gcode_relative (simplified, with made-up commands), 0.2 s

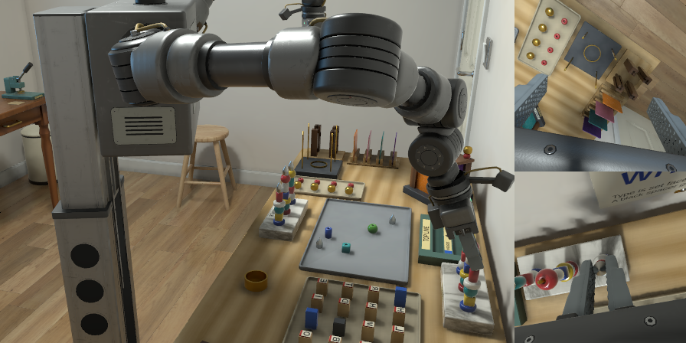R 615 -382 125, 38 -14 -91, -34 -94 0, 14. L 448 380 334, 0 0 -100, 0 100 0, 110. Camera 200 -1146 592, 6 93 -36, 100 -6 0

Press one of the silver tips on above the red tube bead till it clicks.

T1 G91 G1 X0.1 Y0.1 Z0.0 A0.0 B0.0 C0.0 S28.7
